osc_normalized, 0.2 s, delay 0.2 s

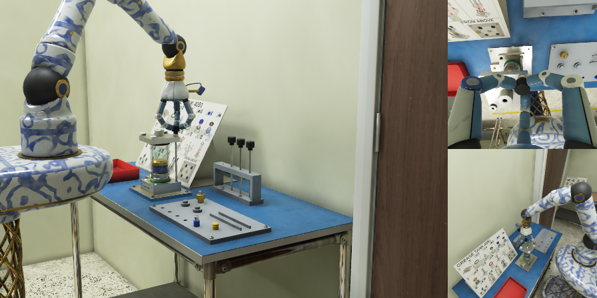R 476 113 197, 0 -2 -100, -53 -85 1, 23, tips 0 -19 132, 19 6 132, -14 14 133. Base. Camera -327 -1491 472, 51 84 -19, 85 -52 0

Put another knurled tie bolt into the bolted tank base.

[0.130, -0.080, 0.021, 0.005, 0.004, 0.579, 0.48, 0.000, 0.000, 0.000, -0.004, 0.010, -0.001, -0.010, -0.005, -0.001, 0.000, 0.000, 0.000]
